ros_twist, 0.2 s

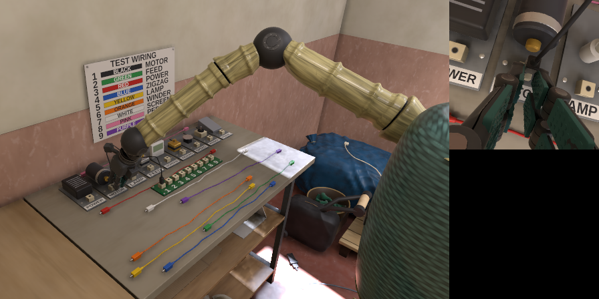R 974 10 55, 49 -10 -87, -19 -98 0, 12. Base. Camera 238 750 773, 36 -79 -50, -89 -46 7

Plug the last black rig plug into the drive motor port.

twist: {linear: {x: 0.001, y: -0.001, z: -0.029}, angular: {x: 0.00, y: 0.00, z: 0.00}}
gripper: {position: 0.000}
cmd_vel: {linear: {x: 0.000, y: 0.000}, angular: {z: 0.00}}
